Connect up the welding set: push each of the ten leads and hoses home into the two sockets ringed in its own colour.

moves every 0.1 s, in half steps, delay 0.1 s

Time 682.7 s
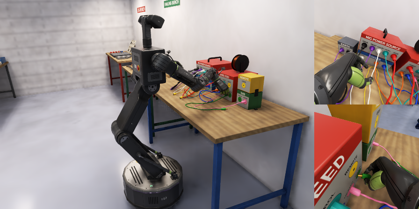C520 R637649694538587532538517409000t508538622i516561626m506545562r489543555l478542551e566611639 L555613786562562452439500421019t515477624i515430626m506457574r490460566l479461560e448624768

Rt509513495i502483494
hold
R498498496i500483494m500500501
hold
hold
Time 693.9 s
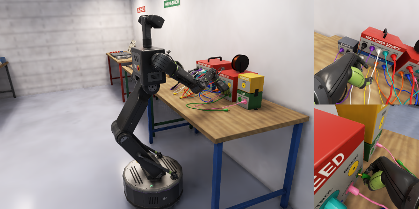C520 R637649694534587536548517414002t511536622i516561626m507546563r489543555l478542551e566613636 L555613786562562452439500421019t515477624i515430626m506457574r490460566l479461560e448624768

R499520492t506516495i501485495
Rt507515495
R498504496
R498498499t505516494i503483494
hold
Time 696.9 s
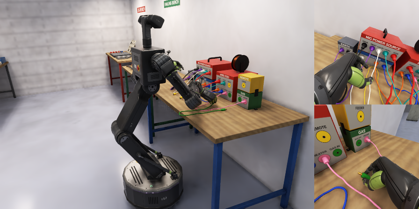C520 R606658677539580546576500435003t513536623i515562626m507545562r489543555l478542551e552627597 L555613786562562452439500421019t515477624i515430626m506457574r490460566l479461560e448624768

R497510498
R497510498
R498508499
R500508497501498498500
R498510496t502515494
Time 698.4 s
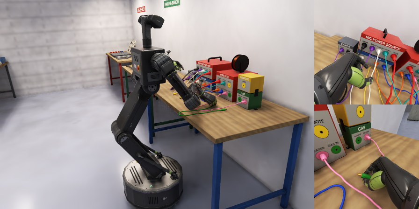C520 R606662677539580546576500435002t512537622i515562626m507546563r489543555l478542551e551628597 L555613786562562452439500421019t515477624i515430626m506457574r490460566l479461560e448624768

Rt500498500i500502500
Rt500496500i499504500
Rt501490500i499510499m500500502r500499502l500499501
Rt503488501i500508499m500498506r501497504l501497503
Rt503492501i501504499m500499504r500499504l500499504
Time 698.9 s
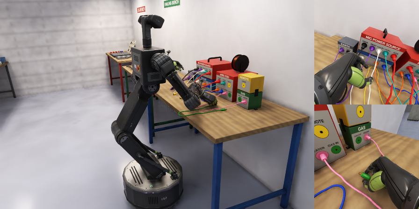C520 R606662677539580546576500435014t512529623i514570626m507545564r490543556l478541551e551628597 L555613786562562452439500421019t515477624i515430626m506457574r490460566l479461560e448624768

Rm500499508r500499507l501499503
R496488495i500499500r500499506l501499506
R493472492i500499500m500500505
R487464488r500500502
R481470481m500500502r500500502
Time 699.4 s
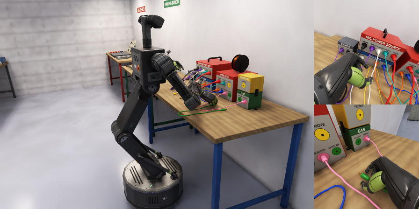C520 R605659676539580546576500435020t514523624i515571626m507544573r490540565l479539559e551627596 L555613786562562452439500421019t515477624i515430626m506457574r490460566l479461560e448624768

R482482484r500500501
R490492490
hold
hold
hold
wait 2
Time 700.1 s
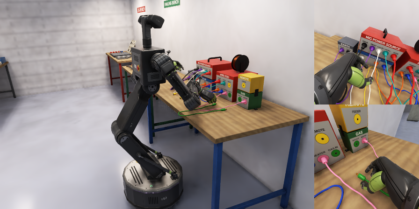C520 R602656673539580546576500435019t514523624i515571626m507544574r490540566l479539559e550627594 L555613786562562452439500421019t515477624i515430626m506457574r490460566l479461560e448624768

R498500499
hold
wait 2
R500484497
R500466497e513490502
R502438491e524482498
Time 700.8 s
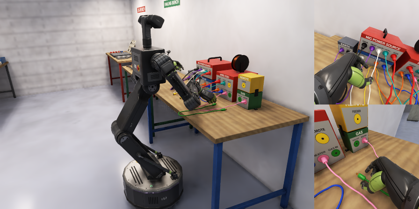C520 R602655673539580546576500436019t514523624i515571626m507544574r490540566l479539559e550627594 L555613786562562452439500421019t515477624i515430626m506457574r490460566l479461560e448624768

R506422482500496500500e527474487
R513440462500490500500
R518470446498484499500
R515490449500486500500
R508496466500492500500
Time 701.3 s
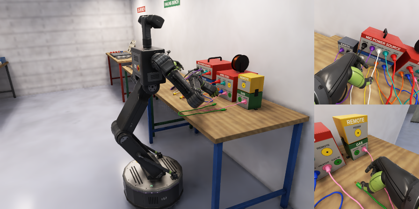C520 R605641667536580548581500441019t514523624i515571626m507544574r490540566l479539559e555620585 L555613786562562452439500421019t515477624i515430626m506457574r490460566l479461560e448624768

R503498485500496500500
hold
hold
hold
B500501500
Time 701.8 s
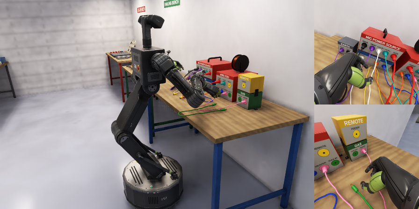C520 R606641663534580550583500444019t514523624i515571626m507544574r490540566l479539559e554617580 L555613786562562452439500421019t515477624i515430626m506457574r490460566l479461560e448624768

B500507500
B500519499
B499533498
B499543498
B499550498
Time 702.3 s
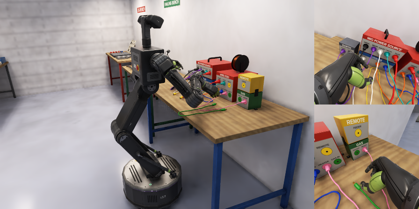C520 R604641668534580550583500444019t514523624i515571626m507544574r490540566l479539559e551617587 L553612791562562452439500421019t515477624i515430626m506457574r490460566l479461560e446624776

B499552498
B499550497
B499544498
B499535498
B499522499
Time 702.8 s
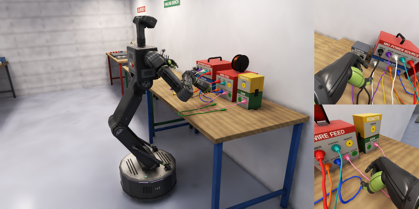C520 R593641694534580549582500443019t514523624i515571626m507544574r490540566l479539559e540617611 L543613817562561451438500421019t515477624i515430626m506457574r490460566l479461560e437624801

B500509500
hold
hold
R498498499
hold
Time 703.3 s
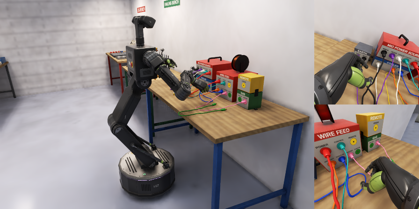C520 R592641697534580549582500443019t514523624i515571626m507544574r490540566l479539559e538617615 L542612821562562451438500421019t515477624i515430626m506457574r490460566l479461560e435624806

hold
hold
hold
hold
R503500482500506500500
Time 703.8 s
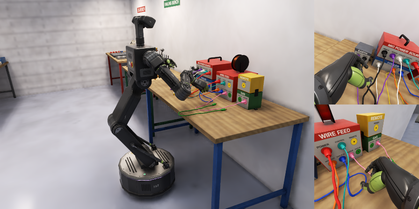C520 R591641698534580549582500443019t514523624i515571626m507544574r490540566l479539559e538617616 L542613822562562451438500421019t515477624i515430626m506457574r490460566l479461560e435624806

R508500466500512500500
R512502440500524500500
R519506414500534500500e484490468
R525516402500540500500e483488465
R529530404500540500500e481492471
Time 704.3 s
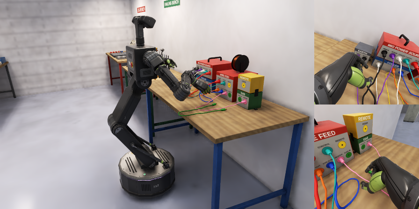C520 R595641686542580543572500430019t514523624i515571626m507544574r490540566l479539559e536616611 L542613822562562451438500421019t515477624i515430626m506457574r490460566l479461560e435624806

R524550441500528500500e483504490
R518562479500512500500
R510552500500504500500
R503532502
R499514502
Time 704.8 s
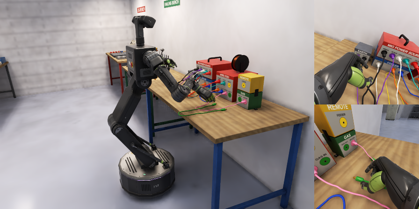C520 R601654672550580533555500417019t514523624i515571626m507544574r490540566l479539559e532617609 L542613822562562451438500421019t515477624i515430626m506457574r490460566l479461560e435624806

hold
hold
R500498500
R504500501
R508502503
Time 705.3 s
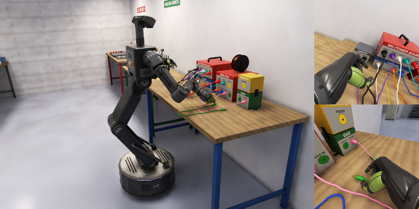C520 R602656673550580533555500417019t514523624i515571626m507544574r490540566l479539559e531618610 L542613822562562451438500421019t515477624i515430626m506457574r490460566l479461560e435624806

R508502503500498500500
R506504505
R508504503
R508504503
R508504503
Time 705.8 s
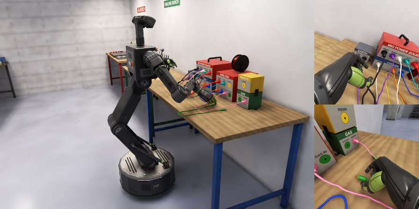C520 R604658674550580534556500417019t514523624i515571626m507544574r490540566l479539559e532619611 L542613822562562451438500421019t515477624i515430626m506457574r490460566l479461560e435624806

R505506504
R503508502
R502510501
R500510500
R500510500
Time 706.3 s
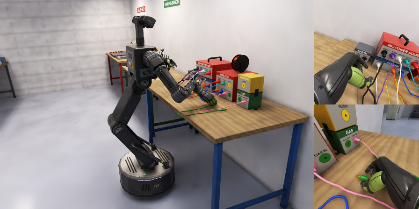C520 R605660675550580534556500417019t514523624i515571626m507544574r490540566l479539559e532620613 L542613822562562451438500421019t515477624i515430626m506457574r490460566l479461560e435624806

R500510500
R498510499
R498508499
R498508499
R498510499
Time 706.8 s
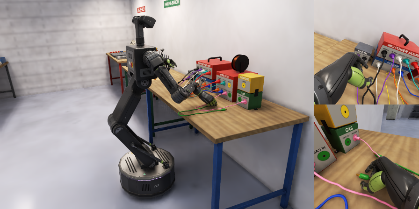C520 R606663675550580534556500417019t515523624i515571626m507544574r490540566l479539559e532621614 L542613822562562451438500421019t515477624i515430626m506457574r490460566l479461560e435624806

R498498499t500499501i500499500
Rt500505500i500493499m500500499r500500499
R501498498t501511498i501487497m500500497r500500497l500500498
Rt501516496i502485496l501500497
Rm500500497r500500497
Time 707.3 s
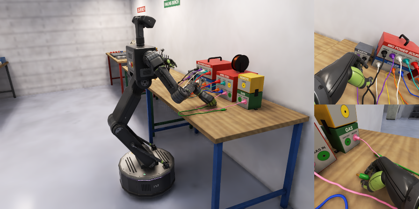C520 R606663675550580534556500417008t516530623i516561624m507544572r490540564l479539558e532621614 L542613822562562451438500421019t515477624i515430626m506457574r490460566l479461560e435624806

Rt500509498i501492498m500500497r500500497l501501497
Rt500501500i500498500m500500497
Rt500504499i500495499m500500497r500500497l500500498
Rt502516495i502484494m500500497l500501498
Rt503528488i504473487m500500497r500501498
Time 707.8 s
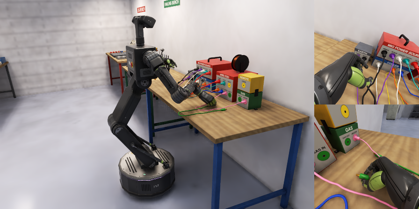C520 R606663675550580534556500417005t516532623i516560624m507544568r490540560l479539554e532621614 L542613822562562451438500421019t515477624i515430626m506457574r490460566l479461560e435624806

Rt503528487i505473486m500500497r500501498l500501498
Rt503530486i505471485m500500497r500501498
Rm500501498l500501498
Rt504529487m500501498r500501498
Rl500501499
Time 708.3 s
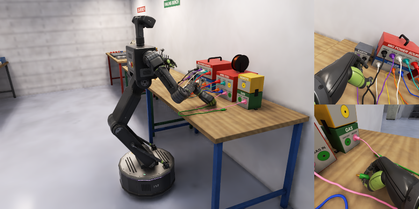C520 R606663675550580534556500417003t515534623i517559624m507544564r490541557l479541551e532621614 L542613822562562451438500421019t515477624i515430626m506457574r490460566l479461560e435624806

hold
R498494499
R498482499
R501464498
R503440500502502501500
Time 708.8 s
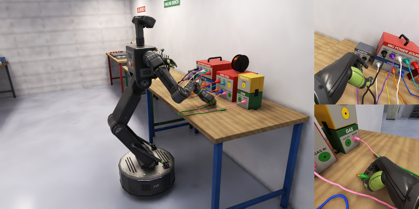C520 R606660675550580534556500417003t515534623i517559624m507545563r490542556l478542551e532621614 L542613822562562451438500421019t515477624i515430626m506457574r490460566l479461560e435624806

R510428510505508504500
R525444531512522511500e543502556
R540468547517532517500e550508587
R550490550515530516500e545506593
R556506542512520511500
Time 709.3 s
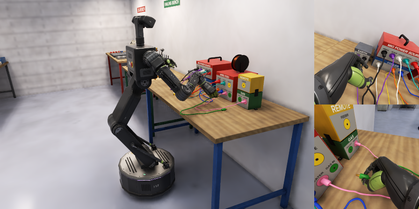C520 R612648683548581533540513409003t515534623i517559624m507545563r490542556l478542551e540620624 L542612822562562451438500421019t515477624i515430626m506457574r490460566l479461560e435624806

R554516528505510506500
R545516516t505530486r499501500
R531508508
R516500505
hold
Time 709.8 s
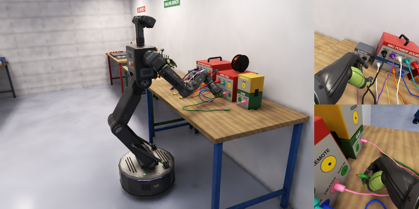C520 R625651689547582532533517407003t515534623i517559624m507545563r490543556l478542551e546620638 L542613822562562451438500421019t515477624i515430626m506457574r490460566l479461560e435624806

hold
R500498497
R500498497
R501498498
R507498500
R515498503500502503500
R527496507498506506500
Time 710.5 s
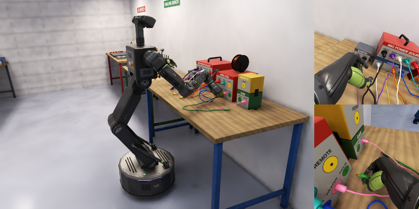C520 R626651689547582532533517407003t515534623i517559624m507545563r490543556l478542551e547619640 L542613822562562451438500421019t515477624i515430626m506457574r490460566l479461560e435624806

R533498509497508508500t506529486
R533498509498506506500
R525498506499504504500
R516496505
R509498502
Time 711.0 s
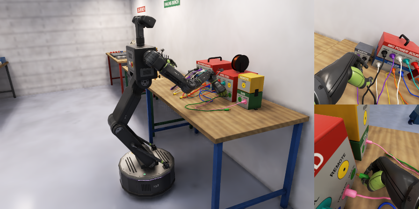C520 R634651692544585528527517405003t517534623i517559624m507545563r490543556l478542551e552615649 L542613822562562451438500421019t515477624i515430626m506457574r490460566l479461560e435624806

hold
R500498497
hold
hold
R500498497502494497500
R500498497502488494500t503529487
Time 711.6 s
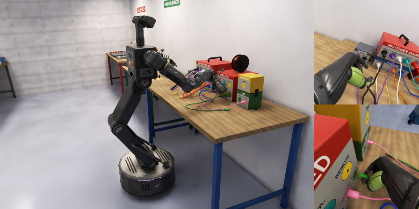C520 R635651692544585529528517406003t518534623i517559624m507545563r490543556l478542551e552615650 L542613822562562451438500421019t515477624i515430626m506457574r490460566l479461560e435624806

R500498497501490496500
hold
R503498500
R504500501e507492500
R503498500
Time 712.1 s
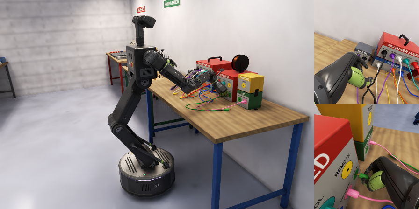C520 R636651693545584532533517407003t517534623i517559624m507545563r490543556l478542551e552615648 L542613822562562451438500421019t515477624i515430626m506457574r490460566l479461560e435624806

hold
hold
hold
R503498500
R504498501
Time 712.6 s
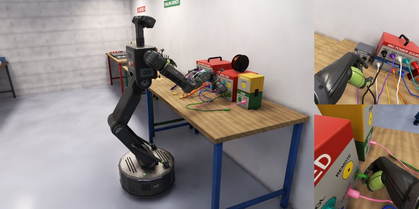C520 R636651693545584532533517407003t517534623i517559624m507545563r490543556l478542551e552614647 L542613822562562451438500421019t515477624i515430626m506457574r490460566l479461560e435624806

R508496503
R510498503
R512498504
R512498507
hold
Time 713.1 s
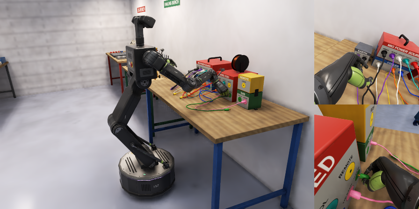C520 R638651693544584531533517407003t515534623i516559624m507545563r490543556l478542551e553614649 L542612822562562451438500421019t515477624i515430626m506457574r490460566l479461560e435624806

R506498505
hold
hold
R507496508
R510496510
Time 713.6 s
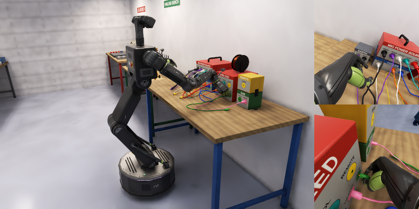C520 R638651693544584531533517407003t515534623i516559624m507545563r490543556l478542551e554613650 L542612822562562451438500421019t515477624i515430626m506457574r490460566l479461560e435624806

R513496512
R515496513
R515498513
R513498512t505529487
hold
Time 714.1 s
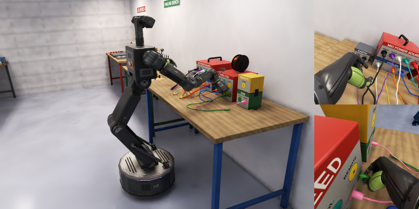C520 R639651694544584530532517407003t513535622i516560624m507545563r490543556l478542551e554613651 L541612821562562451438500421019t515477624i515430626m506457574r490460566l479461560e435624806

hold
hold
R504498511
R500498510
R503498512
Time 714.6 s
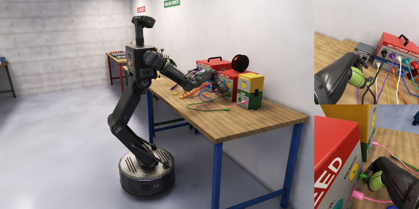C520 R639651694544584531532517407002t513535622i516560624m507545563r490543556l478542551e554613651 L541612822562562451438500421019t515477624i515430626m506457574r490460566l479461560e435624806

R508498513
R514496515
R517496517
R520498520
R520498520
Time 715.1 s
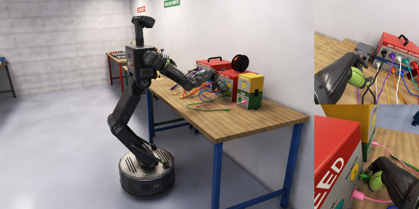C520 R639651694544584530532517407002t510536622i516561624m507545563r490543556l478542551e554612652 L541612821562562451438500421019t515477624i515430626m506457574r490460566l479461560e435624806

hold
R516498519
hold
hold
R510498513t511532484i508464480
R507496508t509529487i506468484
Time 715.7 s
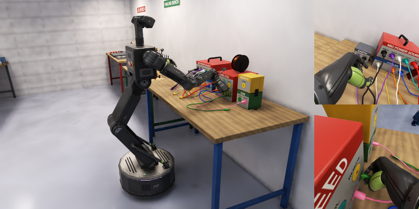C520 R640651694544585530532517407001t508537621i516561624m507545563r490543556l478542551e555612654 L541612821562562451438500421019t515477624i515430626m506457574r490460566l479461560e435624806

R502496504t503510497i502488497
R499496502t500499500i500501500
Rt500497500i500503500
R499498502t500497500
R494498498
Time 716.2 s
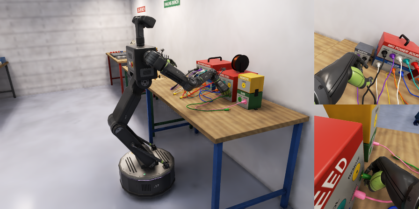C520 R640650695545584531533517407005t508535622i515565625m507545563r490543556l478542551e554613652 L542613822562562451438500421019t515477624i515430626m506457574r490460566l479461560e435624806

R488498493
R480502487501500498500
R472504484502500497500
R471504486t501497501i500499500m500500502r500499501l500499501
R475504487501500498500t502496501m500499504r500498502
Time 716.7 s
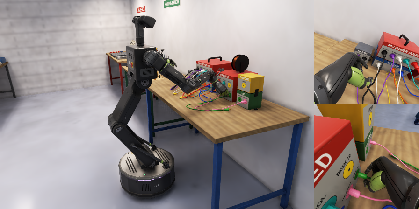C520 R635651693546583532534517407007t508533622i516565625m507545563r490543556l478542551e552615648 L542613822562562451438500421019t515477624i515430626m506457574r490460566l479461560e435624806

R484502491t504495502i499501501m500500506r500499504l501498505
Rt505496502m500500503r500499503l500499504
Ri500501500m500498504r500499506l500499503
Rt503504501i501494500m499499506r500499506l501499505
Rt502505500m499500506
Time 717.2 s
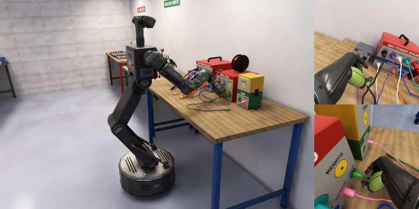C520 R633652691546583532534518407012t514528624i515566625m507543569r490540562l478539556e550617645 L542613822562562451438500421019t515477624i515430626m506457574r490460566l479461560e435624806

R498498499t501505500i500495500
Rt500505500i500495500
Rt500504500i500496500
Rt500502500i500498500
Rt501509497i502489496m500500499r500500499l500501499
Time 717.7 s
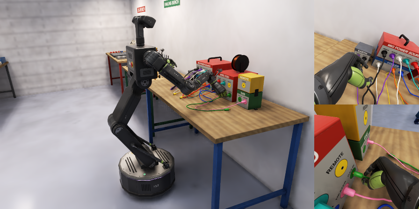C520 R633652691546583532534518408000t515535624i516557626m506544574r490540566l479539560e550617645 L542613822562562451438500421019t515477624i515430626m506457574r490460566l479461560e435624806

Rt500501500i500498500m500499500r501500500l500501500
Rt501513496i502486495m500500499r500500499l500500499
R501494498t504530485i506470483m500500497r500500497l500500498
R504492498t507546471i510456468m500500497
R506492499t508546469i511455466m500500497r500500497l501501497
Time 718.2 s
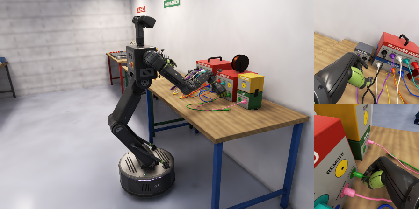C520 R633651691546583532534518407000t515537624i516555625m506544572r490540564l478539558e550617645 L542613822562562451438500421019t515477624i515430626m506457574r490460566l479461560e435624806

R506494502m500500497r500500497
R509496504m500500497l501501498
R512496504m500500497r500500497l500500498
R510496503501500498500t507542472i511455468m500500497l500500498
Rt506538477i509458473m500500497r500501497l500500498
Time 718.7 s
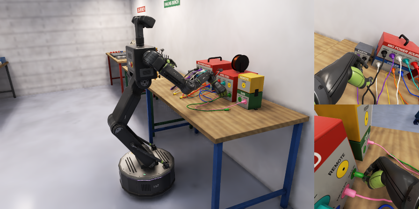C520 R633651691545583532533517407000t515540623i516557625m506544568r490540560l479540554e551616646 L541612822562562451438500421019t515477624i515430626m506457574r490460566l479461560e435624806

Rt505534482i508462478m500500497l500501498
Rt504530485i507466482m500501498
R509496504t504525489i506470486r499502500
R508494509t503521492i505475490m500500501r500501501l500500501
R510494513t502516495i504481493m500499502r500500502l500499502
R513494512t501511496i502487495m500499503r500499502
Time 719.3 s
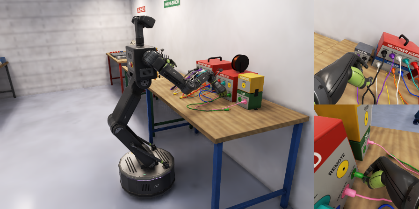C520 R633651692545583532533518407000t515538624i516555626m506544565r490542558l478541553e551616646 L541612822562562451438500421019t515477624i515430626m506457574r490460566l479461560e435624806

R518494513t500507498i500490497m500500503r500499503l501499502
R522492514m500500503l501499502
R520494513i501490497m500500503r500500502l501500502
Rr500500502l500500502e510490507
hold
